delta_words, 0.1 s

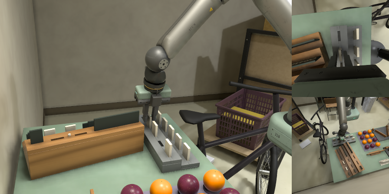R 30 427 879, -7 98 19, 95 0 31, 20. Camera 501, 2 37 93, 100 -4 0

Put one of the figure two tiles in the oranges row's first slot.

R right 0 close 20
